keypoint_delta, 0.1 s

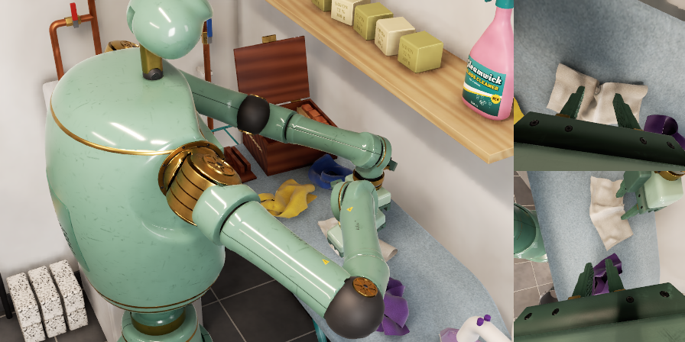R 199 1017 1150, 13 91 40, 82 -33 47, 23. L 241 1102 1329, 1 100 -2, 53 -2 -85, 52. Base. Camera 2016, -1 58 82, 100 1 0

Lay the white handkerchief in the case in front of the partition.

R500500500 L489497491500501501498501500
